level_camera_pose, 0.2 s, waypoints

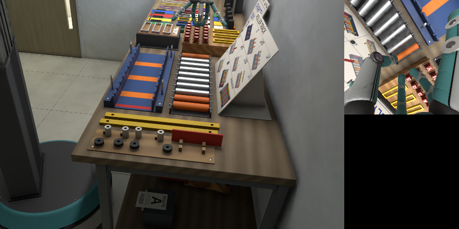R 148 443 1379, -3 98 -21, 10 21 97, 37, tips 0 -27 147, 113 -36 129, 16 21 146, -16 21 146, -109 -35 133. Base. Camera 1425, 3 56 83, 100 -6 0
R537611595497598479510521597037t500500500i500500500m500500500r500500500l500500500 B500500500

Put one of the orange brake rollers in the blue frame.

R537619595497598479509521597038m500500501r500500501l496499496 B501501500
